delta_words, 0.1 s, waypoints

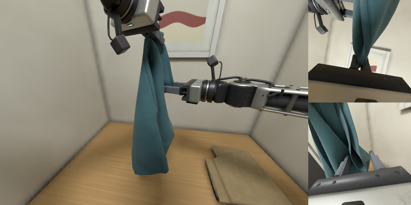R 47 93 369, -86 3 52, 52 0 86, 57. L 13 -49 355, 56 38 74, -80 0 60, 7. Base. Head 9 23. Camera 544, 0 39 92, 100 0 0

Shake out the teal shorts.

R left 1 down 1 L near 1 cw 1 open 1 B500500500 E502504
